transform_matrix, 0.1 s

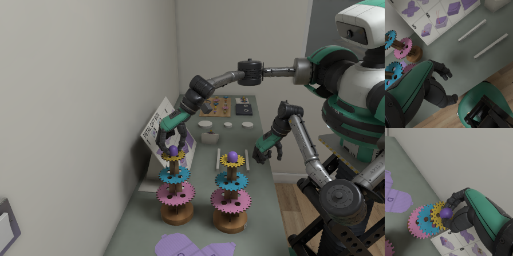R 641 -31 278, 0 -3 -100, 99 14 0, 24, tips 15 28 124, 24 67 125, 6 67 125, -10 43 56, -22 42 51. L 277 -87 164, -33 -4 -94, -89 35 29, 46, tips 15 -16 124, 24 -77 125, 6 -77 125, -10 -40 66, -22 -39 60. Base. Camera 676 780 751, -11 -89 -44, -99 14 -3
right matrix: -0.137 0.991 0.003 0.641 0.990 0.137 -0.030 -0.031 -0.030 -0.001 -1.000 0.278; gripper: 0.024; thumb: 0.015 0.028 0.124; index: 0.024 0.067 0.125; middle: 0.006 0.067 0.125; ring: -0.010 0.043 0.056; little: -0.022 0.042 0.051
left matrix: -0.322 -0.889 -0.326 0.277 -0.935 0.353 -0.040 -0.087 0.151 0.292 -0.944 0.164; gripper: 0.046; thumb: 0.015 -0.016 0.124; index: 0.024 -0.077 0.125; middle: 0.006 -0.077 0.125; ring: -0.010 -0.040 0.066; little: -0.022 -0.039 0.060
base: 0.000 0.000 0.000

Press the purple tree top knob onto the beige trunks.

right matrix: -0.137 0.991 0.003 0.641 0.990 0.137 -0.030 -0.031 -0.030 -0.002 -1.000 0.275; gripper: 0.008; thumb: 0.017 0.056 0.114; index: 0.022 0.053 0.121; middle: 0.006 0.052 0.119; ring: -0.010 0.043 0.057; little: -0.021 0.042 0.051
left index: 0.024 -0.077 0.126; ring: -0.010 -0.041 0.066; little: -0.021 -0.039 0.060
